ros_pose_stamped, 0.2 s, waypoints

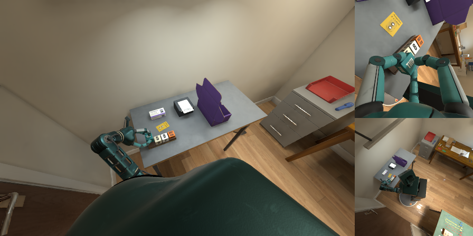R 423 -151 912, -31 -76 -57, -91 7 41, 29, tips 0 -29 152, 8 5 145, -26 15 152. Base. Head -44 54. Camera 83 -51 1518, 42 -41 -81, -69 -72 0
pose: {position: {x: 0.4233, y: -0.1511, z: 0.9117}, orientation: {x: 0.666, y: -0.584, z: 0.150, w: 0.438}}
gripper: {position: 0.0287}
thumb: {thumb_x: 0.0000, thumb_y: -0.0287, thumb_z: 0.1523}
index: {index_x: 0.0084, index_y: 0.0049, index_z: 0.1446}
middle: {middle_x: -0.0256, middle_y: 0.0148, middle_z: 0.1520}
base: {forward: 0.0000, left: 0.0000, turn_left: 0.000}
head: {pan: -0.765, tilt: 0.942}

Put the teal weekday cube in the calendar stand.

pose: {position: {x: 0.4194, y: -0.1493, z: 0.9014}, orientation: {x: 0.674, y: -0.583, z: 0.154, w: 0.426}}
gripper: {position: 0.0140}
thumb: {thumb_x: 0.0000, thumb_y: -0.0123, thumb_z: 0.1457}
index: {index_x: 0.0088, index_y: 0.0048, index_z: 0.1447}
middle: {middle_x: -0.0056, middle_y: 0.0038, middle_z: 0.1430}
